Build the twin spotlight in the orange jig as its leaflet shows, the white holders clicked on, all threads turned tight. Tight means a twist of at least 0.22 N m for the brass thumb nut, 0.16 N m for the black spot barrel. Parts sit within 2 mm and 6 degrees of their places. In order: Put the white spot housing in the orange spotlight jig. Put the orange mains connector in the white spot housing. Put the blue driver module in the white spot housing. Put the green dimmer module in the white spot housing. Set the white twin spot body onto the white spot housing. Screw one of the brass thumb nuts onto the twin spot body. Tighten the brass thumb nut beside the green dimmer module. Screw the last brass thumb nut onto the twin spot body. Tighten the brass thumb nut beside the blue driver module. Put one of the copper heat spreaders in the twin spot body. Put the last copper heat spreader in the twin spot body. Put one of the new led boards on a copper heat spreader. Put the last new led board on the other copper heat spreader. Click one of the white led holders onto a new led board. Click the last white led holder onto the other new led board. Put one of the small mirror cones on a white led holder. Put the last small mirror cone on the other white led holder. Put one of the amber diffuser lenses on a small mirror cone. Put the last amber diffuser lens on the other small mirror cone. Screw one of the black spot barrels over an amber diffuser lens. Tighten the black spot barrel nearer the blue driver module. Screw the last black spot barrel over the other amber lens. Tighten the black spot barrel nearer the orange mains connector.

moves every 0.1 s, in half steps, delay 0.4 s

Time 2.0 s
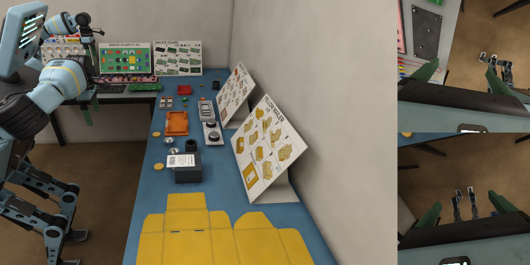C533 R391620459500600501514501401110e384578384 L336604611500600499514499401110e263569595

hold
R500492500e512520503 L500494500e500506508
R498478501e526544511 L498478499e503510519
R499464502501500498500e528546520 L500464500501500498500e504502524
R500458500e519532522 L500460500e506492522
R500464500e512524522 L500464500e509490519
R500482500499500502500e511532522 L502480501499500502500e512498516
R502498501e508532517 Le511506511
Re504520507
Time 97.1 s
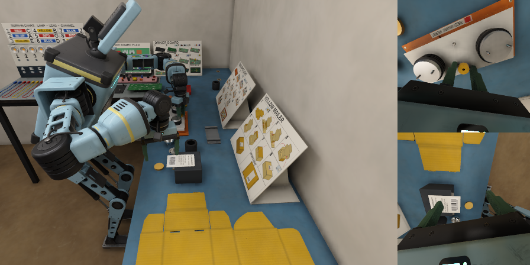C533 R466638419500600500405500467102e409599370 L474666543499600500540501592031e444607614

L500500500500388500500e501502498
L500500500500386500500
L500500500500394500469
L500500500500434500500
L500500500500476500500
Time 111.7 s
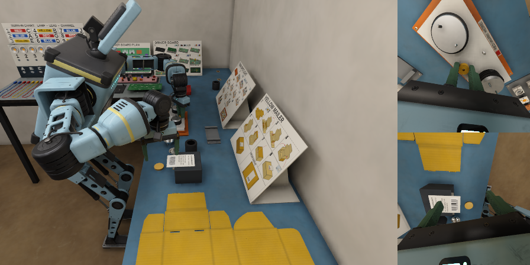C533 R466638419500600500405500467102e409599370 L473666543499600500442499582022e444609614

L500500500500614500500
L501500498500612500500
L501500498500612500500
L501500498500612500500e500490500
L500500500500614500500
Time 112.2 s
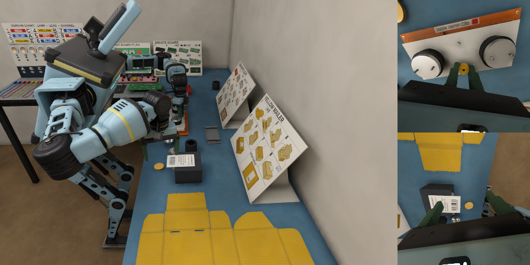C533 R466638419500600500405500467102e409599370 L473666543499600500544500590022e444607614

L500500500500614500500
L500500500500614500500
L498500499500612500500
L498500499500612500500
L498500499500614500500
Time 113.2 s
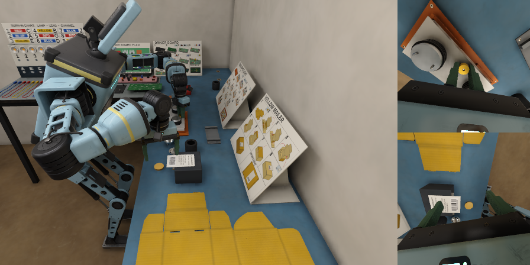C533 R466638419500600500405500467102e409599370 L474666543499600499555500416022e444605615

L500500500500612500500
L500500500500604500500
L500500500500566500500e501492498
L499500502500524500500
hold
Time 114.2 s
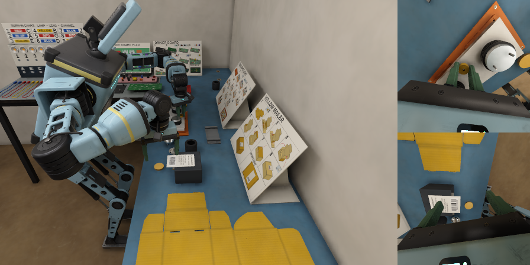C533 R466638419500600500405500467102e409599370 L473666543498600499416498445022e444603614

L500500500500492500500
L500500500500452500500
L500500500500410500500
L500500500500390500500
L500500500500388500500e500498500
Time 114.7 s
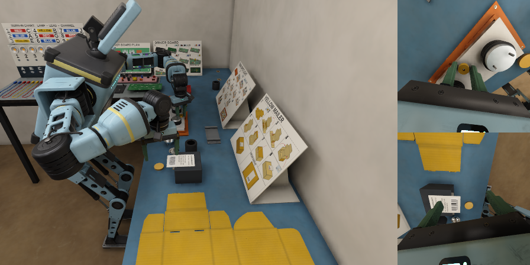C533 R466638419500600500405500467102e409599370 L473666543498600499417498445031e444603614

L500500500500388500500
L500498500500388500500
L500500500500386500500
L500500500500386500500
L500500500500388500500e500500500
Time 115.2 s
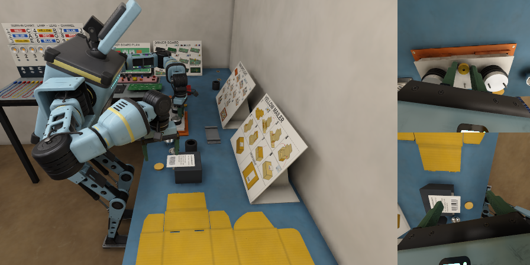C533 R466638419500600500405500467102e409599370 L473666543499600499488499401031e444604614

L500500500500388500500
L500500500500388500500
L500502500500386500500
L500500500500388500500e500500500
L500500500500388500500
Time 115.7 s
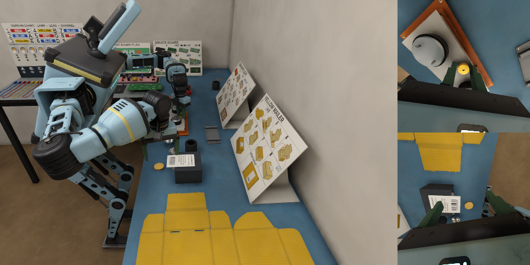C533 R466638419500600500405500467102e409599370 L474666543499600499580500441031e444605614

L500500500501386498500
L500500500501386498500
L500500500500388500500e500502500
L500500500500388500500
L500500500500388500500
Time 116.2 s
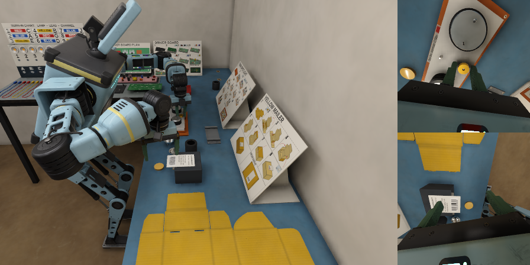C533 R466638419500600500405500467102e409599370 L473666543499600500591501541031e444606614

L500500500500386500500e500502500
L500500500500386500500
L500500500500386500500
L498500499500386500500
L500500500500386500500e500502500
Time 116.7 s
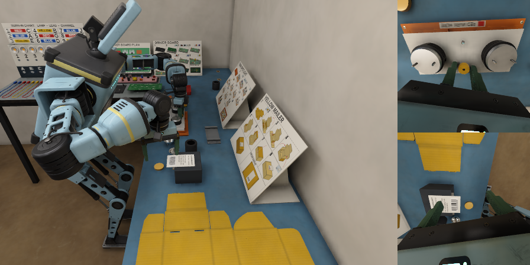C533 R466638419500600500405500467102e409599370 L473666543499600500510500600031e444607614

L500500500500388500500
L500500500500394500469
L500500500500434500500
L500500500500476500500
hold
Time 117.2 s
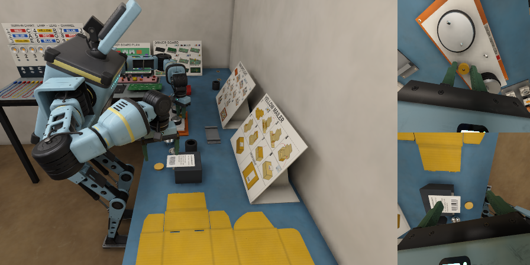C533 R466638419500600500405500467102e409599370 L473666543499600500418499557031e444609614

L500500500500508500500
L500500500500550500500
L500500500500594500500
L500500500500616500500e502486499
L500500500500618500500
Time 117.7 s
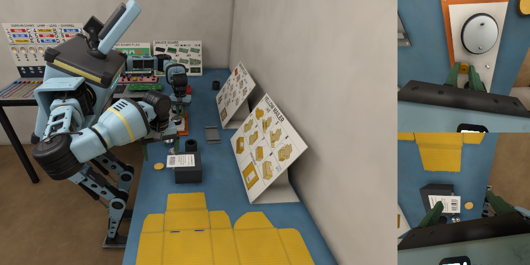C533 R466638419500600500405500467102e409599370 L473666543499600500402499521023e444610614

L500500500500618500500
L500500500500620500500
L502500501500620500500
L502500501500620500500
L500500500500618500500
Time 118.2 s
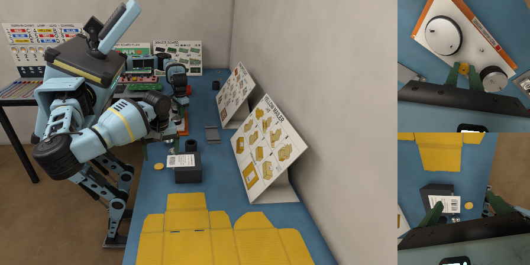C533 R466638419500600500405500467102e409599370 L473666543499600500456500590023e444608614

L500500500500618500500e500490500
L500500500500620500500
L500500500500620500500
L500500500500618500500
L500500500500620500500
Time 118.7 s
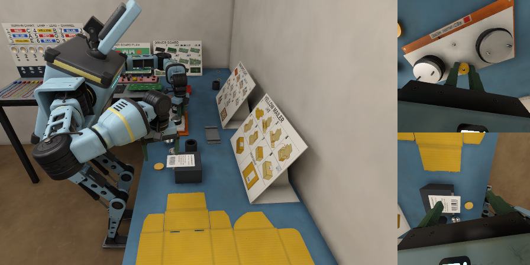C533 R466638419500600500405500467102e409599370 L473666543499600500560501580023e444607614

L500500500500620500500
L500500500500618500500e502490499
L500500500500616500500
L500500500500608500500
L500500500500572500500
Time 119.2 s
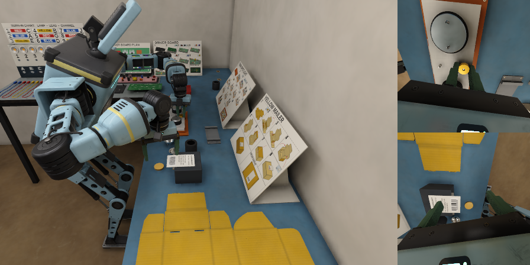C533 R466638419500600500405500467102e409599370 L474666543499600499598501480023e444606615

L500500500500530500500
hold
hold
L500500500500542500500
L500500500500574500500
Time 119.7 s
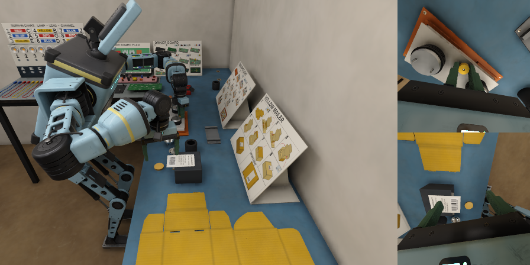C533 R466638419500600500405500467102e409599370 L474666543499600499550500413023e444605615

L500500500500558500500
hold
hold
hold
L498500499500502500511
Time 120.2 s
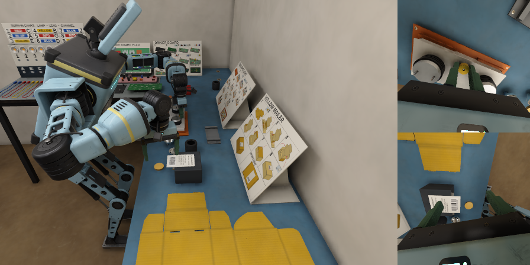C533 R466638419500600500405500467102e409599370 L474666543499600499520499402024e444605615

hold
L500500500
hold
hold
hold
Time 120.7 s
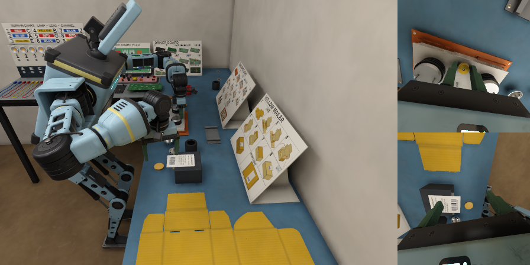C533 R466638419500600500405500467102e409599370 L473666543499600499515499401035e444605615

L500474500
L500448500500498500500
L501434504500488500500e496460505
L499436510500474500503
L500454523500452500500
L502480532500432500500
L504494538500418500500
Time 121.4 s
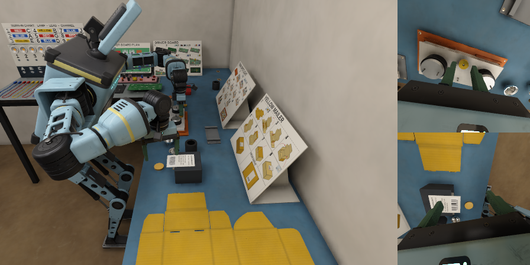C533 R466638419500600500405500467102e409599370 L473659543499600499516499401035e444602615

L503500540500414500500
L501500542500410500500e479492530
L501500542500410500500
L503500542500410500500
L503500540500410500500
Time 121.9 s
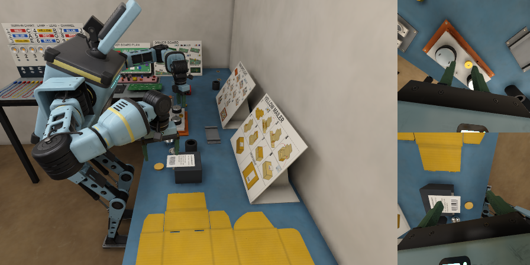C533 R466638419500600500405500467102e409599370 L474651551500600499567500426038e441597620

L503500540500410500500
L502500540500410500500e479496523
L501500542501410498500e477492525
L501500542501410498500e477494523
L503500540500410500500e477500525
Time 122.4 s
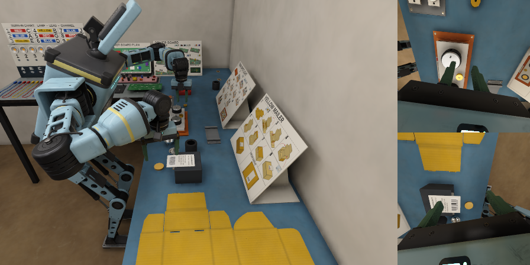C533 R466638419500600500405500467102e409599370 L475651562500600499600500501038e435596628

L503500540500410500500e477498523
L502502540500410500500
L502506540501410498500
L501520542500410500500
L503532542500410500500
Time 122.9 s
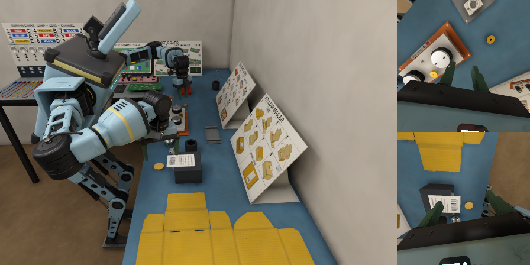C533 R466638419500600500405500467102e409599370 L475651573500600500565500576038e429595634

L503540542500410500500e481512516
L502544540501410498500e479512517
L502544540499410498500e476514518
L502544540498412499500
L502540538500420500500
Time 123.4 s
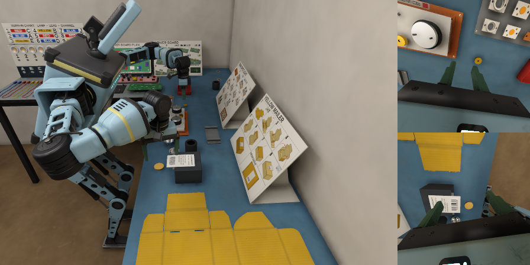C533 R466638419500600500405500467102e409599370 L476656584500600501486499599038e423598639

L502534532500432500500
L501524521500452500500
L501512511500474500500
hold
L500500500500498500500
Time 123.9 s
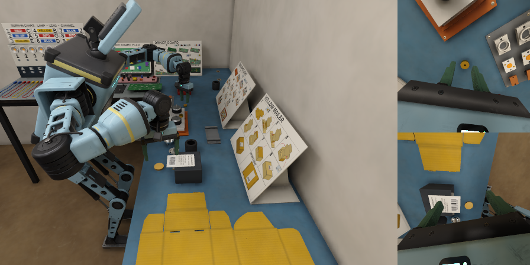C533 R466638419500600500405500467102e409599370 L476667594499600500420499559038e418602643

L500500500
hold
hold
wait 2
L501518498
L502536499
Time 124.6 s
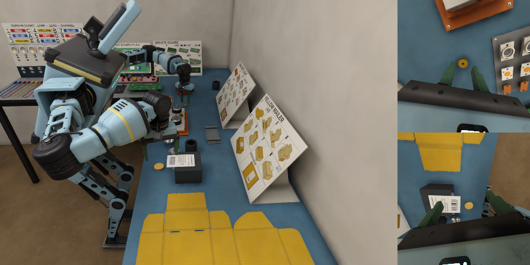C533 R466638419500600500405500467102e409599370 L477670597499600500410499544038e417603644

L502536501
L502522501
L500510500
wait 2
L500500500501500498462
hold
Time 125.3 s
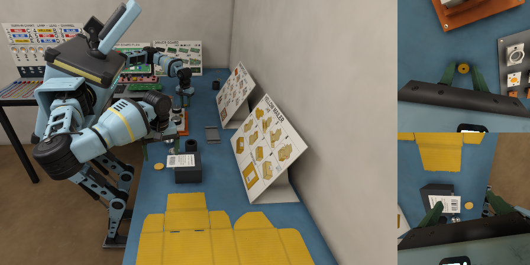C533 R466638419500600500405500467102e409599370 L477676596499600500410499544038e418606643

L500500500500500500500
hold
hold
hold
L501476498
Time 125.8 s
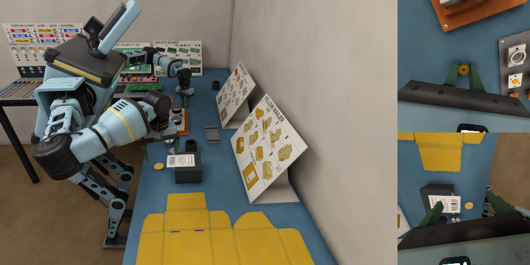C533 R466638419500600500405500467102e409599370 L477677596500600500410500544024e418606644

L498450491e499472502
L493422473500498500500
L484408452499496502500
L478410428499494502500
L473426410499494502500
L469452394499494502500
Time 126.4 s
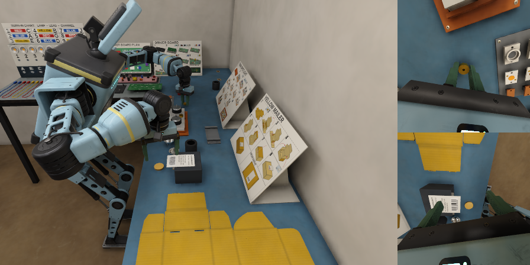C533 R466638419500600500405500467102e409599370 L477672596500600500410500544024e417604644

L465474385499492502500e555480451
L464486382499492502500e560480440
L464492382498492499500
L466500389498494499500
L471508403498494499500
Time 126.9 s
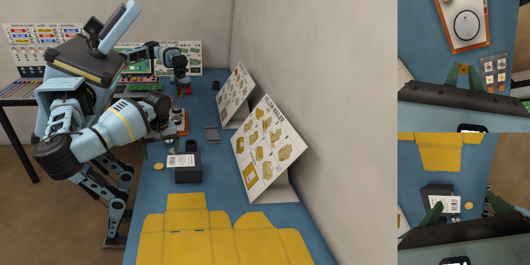C533 R466638419500600500405500467102e409599370 L470651575499600500408499540024e425596638

L481534435
L491556466499498502500
L497550489
L499530498
L500512500
